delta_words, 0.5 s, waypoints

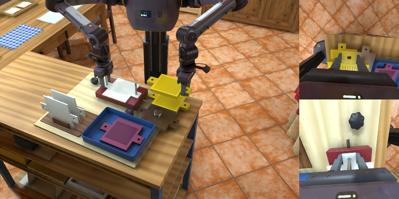R -252 981 1234, 0 100 0, 46 0 89, 43. L 156 889 1058, 0 100 0, -45 0 -89, 44. Base. Camera 1052, -1 67 75, 100 2 0

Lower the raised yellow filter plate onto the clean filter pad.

R down 2 tipaway 0 open 15 L left 1 tipaway 0 close 11 B500500500
